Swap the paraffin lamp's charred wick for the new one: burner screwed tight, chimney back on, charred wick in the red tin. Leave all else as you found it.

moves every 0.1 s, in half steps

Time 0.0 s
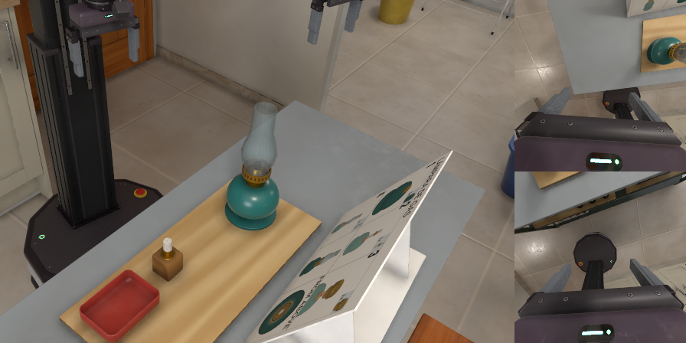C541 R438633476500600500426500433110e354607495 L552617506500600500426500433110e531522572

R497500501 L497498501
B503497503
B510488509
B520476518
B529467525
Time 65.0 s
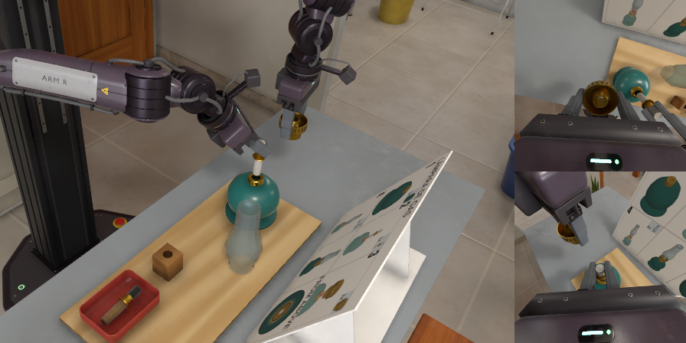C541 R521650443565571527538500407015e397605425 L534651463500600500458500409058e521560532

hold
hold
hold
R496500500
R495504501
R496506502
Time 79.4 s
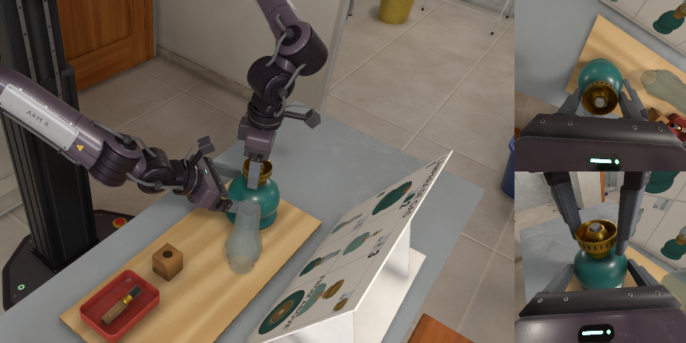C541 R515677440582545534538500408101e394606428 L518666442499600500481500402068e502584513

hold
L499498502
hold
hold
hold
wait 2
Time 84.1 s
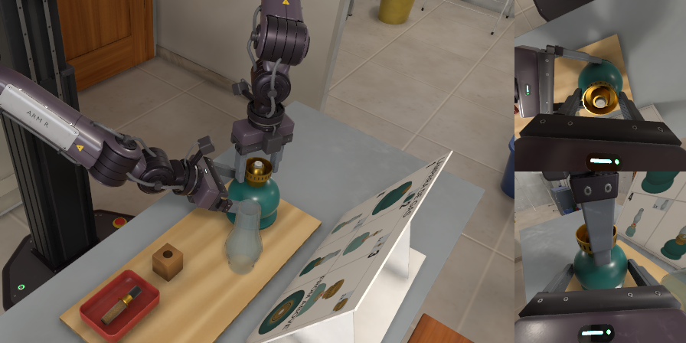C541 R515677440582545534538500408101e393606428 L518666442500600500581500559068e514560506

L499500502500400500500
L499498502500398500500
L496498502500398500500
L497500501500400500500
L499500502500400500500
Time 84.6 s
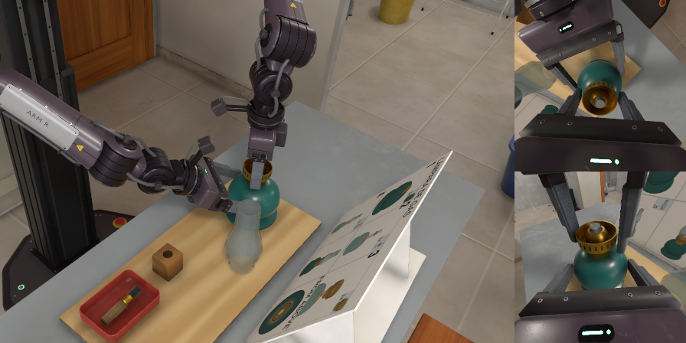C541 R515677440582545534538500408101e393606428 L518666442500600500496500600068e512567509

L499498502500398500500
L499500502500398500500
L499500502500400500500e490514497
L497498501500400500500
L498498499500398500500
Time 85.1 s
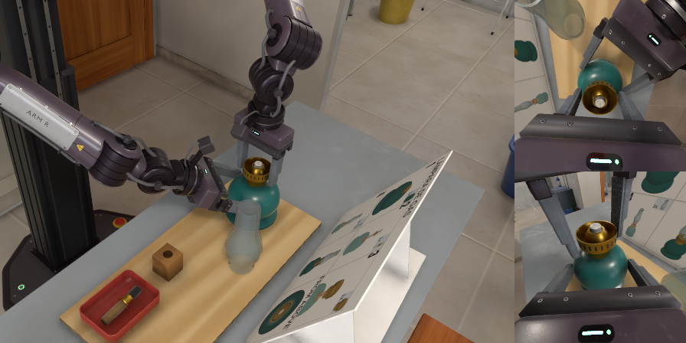C541 R515677440582545534538500408101e394606428 L518666442500600500415500552068e510572511

L499500502502398501500
L499498502500400500500
L497498501500400500500
L497500501500398500500
L497500501500398500500
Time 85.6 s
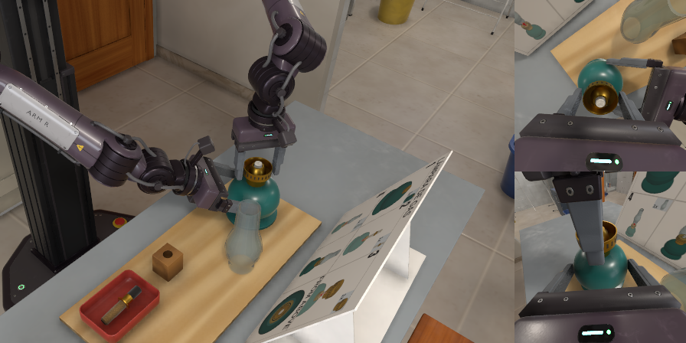C541 R515677440582545534538500408101e394606428 L518666442500600500410500457068e506579513

L499500502500400500500
L499498502500400500500
L499498502500398500500
L499498502500398500500
L497500501500406500500e490510494
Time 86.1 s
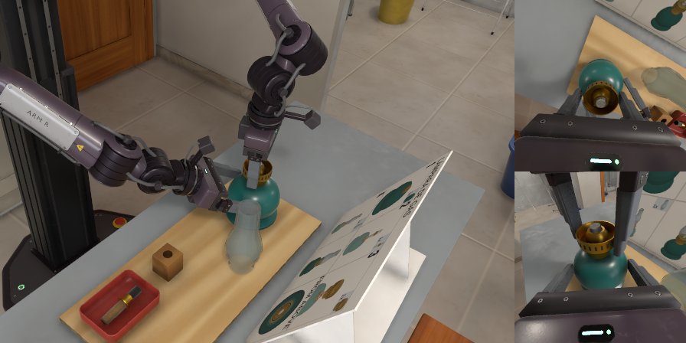C541 R515677440582545534538500408101e394606428 L518666442500600500476500403068e502584514

L497500501500442500500
hold
hold
L499498502500500500477
hold
hold
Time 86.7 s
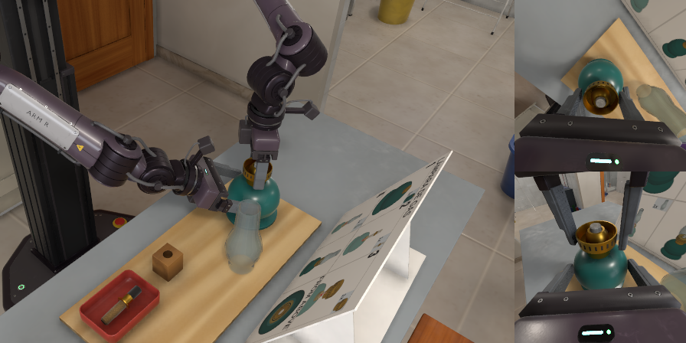C541 R515677440582545534538500408101e394606428 L518666442500600500512500401068e501585514

hold
hold
hold
hold
hold
L499498502500544500500
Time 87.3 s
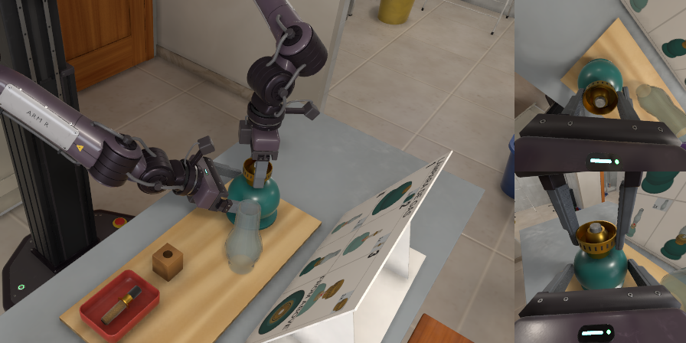C541 R515677440582545534538500408101e394606428 L518666442500600500511500401058e501585514

L499498502500588500500
L499498502500600500500
L499498502500600500500
L499498502500600500500
L499498502500602500500
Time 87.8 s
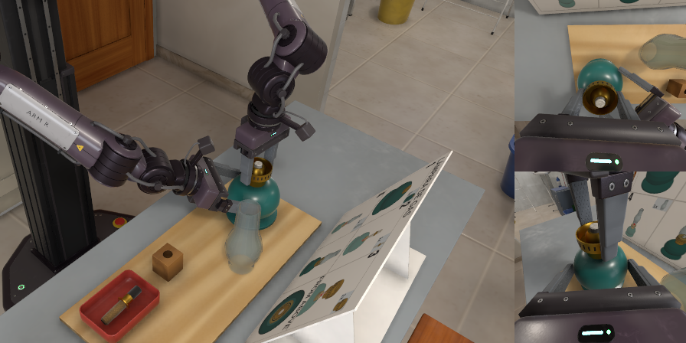C541 R515677440582545534538500408101e394606428 L518666442499600500428500431058e505580513

L499498502500602500500
L499498502500600500500
L499498502500600500500
L497498501500600500500
L497498501500602500500
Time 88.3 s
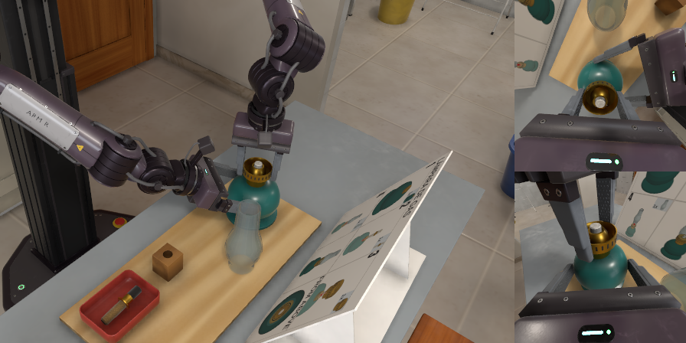C541 R515677440582545534538500408101e394606428 L518666442500600500402500521058e508575511

L497498501500602500500e512474488
L497498501500600500500
L497498501500600500500
L497498501499602502500
L496498502499602502500
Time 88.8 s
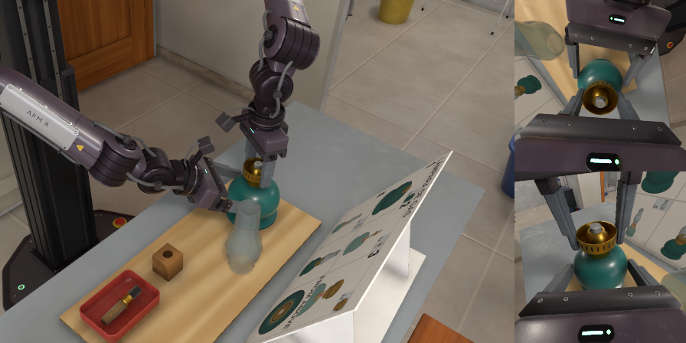C541 R515677440582545534538500408101e394606428 L518666442500600500464500593058e511569510

L496498502500600500500
L496498502500600500500
L496498502500602500500
L496498502500602500500
L496498502500600500500e505472484
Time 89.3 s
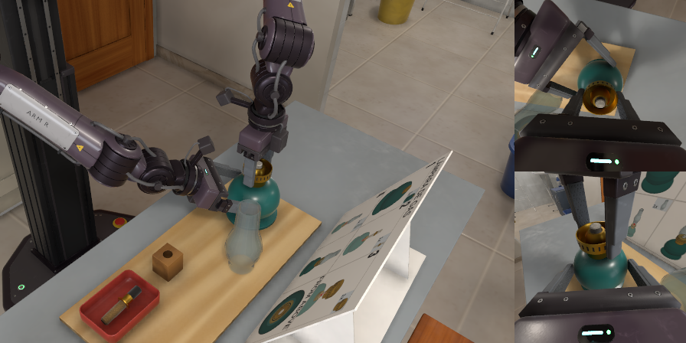C541 R515677440582545534538500408101e393606428 L518667442500600500557500582058e513563507

L496498502500600500500
L496498502500602500500
L496498502500602500500
L498498503499600502500
L498498503499600502500
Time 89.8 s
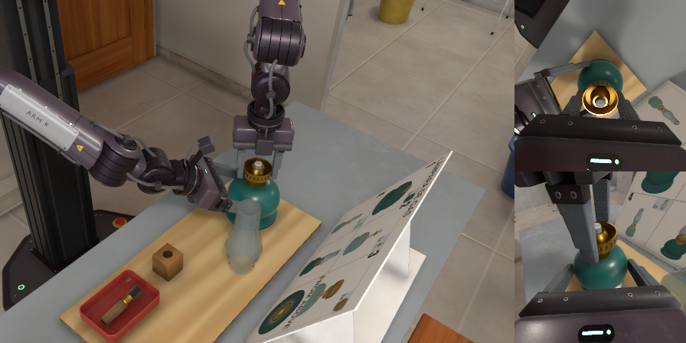C541 R515677440582545534538500408101e393606428 L518667441500600500600500499058e514555503

L498498503500602500500
L498498503500594500510
L498498503500556500500
L498498503500518500500
hold
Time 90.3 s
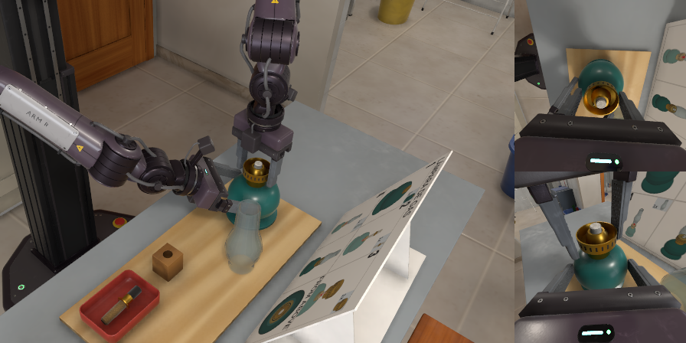C541 R515677440582545534538500408101e393606428 L518667442500600500579500438068e514550500

L500498500500492500500
L500498500500456500500
L499500502500418500500
L499500502500404500500
L497498501500400500500
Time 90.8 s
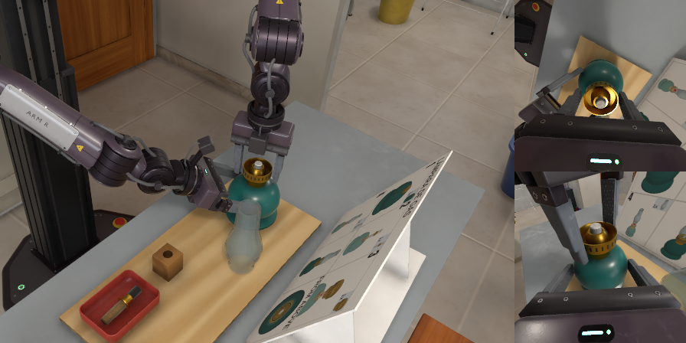C541 R515677440582545534538500408101e393606428 L518667442500600500599500485068e515555503

L499498502500400500500
L499500502500400500500
L499500502500400500500
L499500502500400500500e493520503
L499498502500400500500
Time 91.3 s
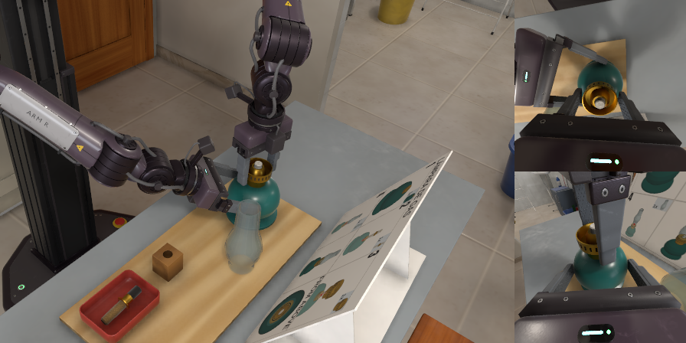C541 R515677440582545534538500408101e393606428 L518667442500600500567500574068e514562507

L497498501500400500500
L497500501502400501500
L499500502500400500500
L499498502501400498500
L497498501500400500500
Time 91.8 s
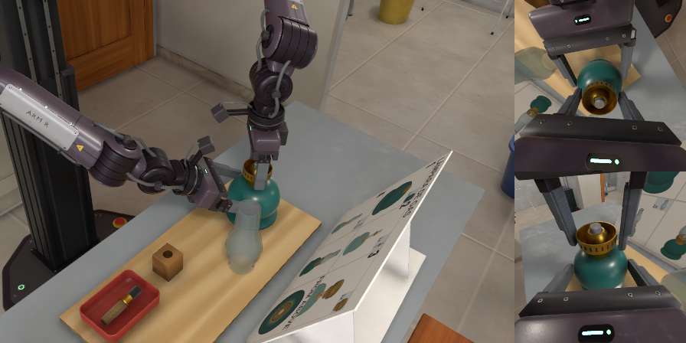C541 R515677440582545534538500408101e394606428 L518667442500600500477500597068e512568510

L497500501500400500500
L499500502500400500500
L499498502500402500500
L499498502500402500500
L499500502502400501500
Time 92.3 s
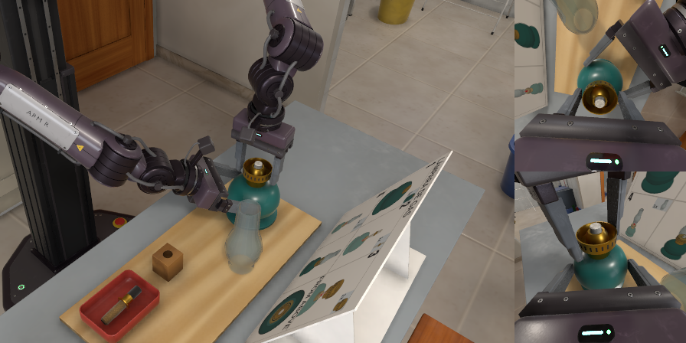C541 R515677440582545534538500408101e394606428 L518666442500600500407500536068e509575512

L499500502500400500500
L497498501500400500500
L497498501500400500500e489512496
L498498499500400500500
L500498500500400500500
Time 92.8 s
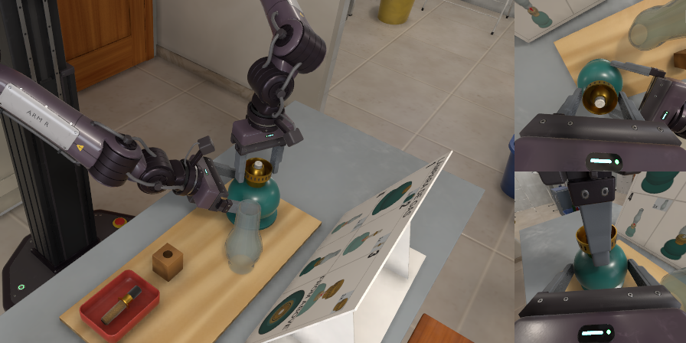C541 R515677440582545534538500407101e394606428 L518666442500600500418500443068e506579513

L498500503500400500500
L499500502500408500500
L497500501500444500500
L497498501500482500500
hold
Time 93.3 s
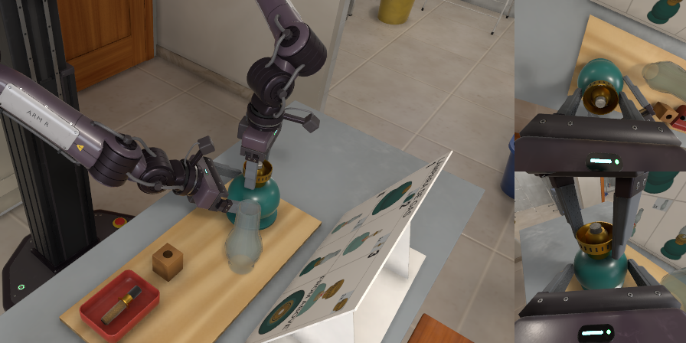C541 R515677440582545534538500407101e394606428 L518667442500600500468500405068e502583513

L500498500500500500482
hold
hold
hold
hold
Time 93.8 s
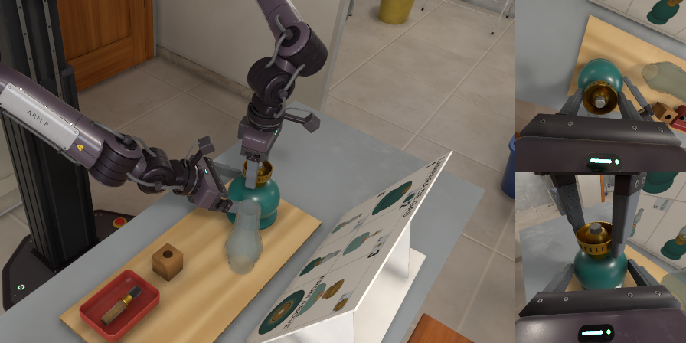C541 R515677440582545534538500407101e394606428 L518667442499600500468500405058e502583513

hold
L499498502500508500500
L499498502500544500500
L499498502500582500500
L499498502500598500500
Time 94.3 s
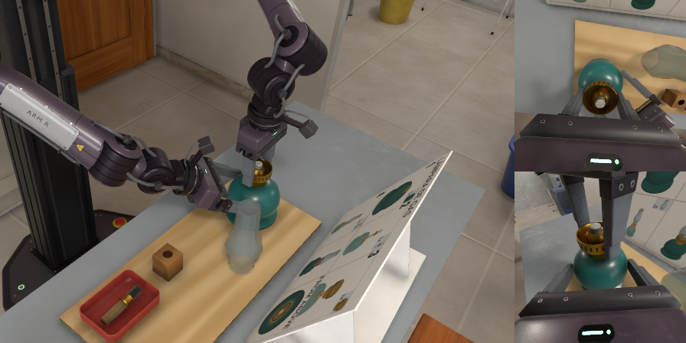C541 R515677440582545534538500407101e394606428 L518667442499600500439500421058e504581513

L499498502500600500500
L499498502500600500500
L499498502500600500500e517476491
L497498501500602500500
L497498501500600500500
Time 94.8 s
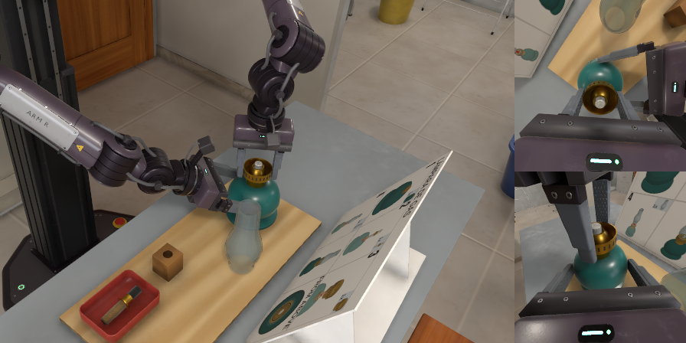C541 R515677440582545534538500407101e393606428 L518667442500600500400500507058e508576511

L497498501500600500500
L497498501500602500500
L497498501500602500500
L497498501499600502500
L496498502499600502500
